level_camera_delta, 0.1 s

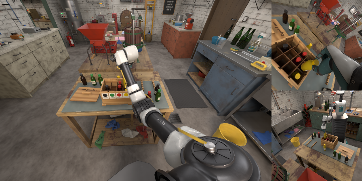R -69 411 635, 1 100 0, -32 0 95, 9, tips 15 30 124, 16 63 125, 7 45 62, -10 43 56, -22 42 51. Base. Head -35 40. Camera 663, 1 67 74, 100 -2 0

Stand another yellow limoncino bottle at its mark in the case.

R501526500500500500491t502517495i502484494m500500500r500500500l501499501 B500500500
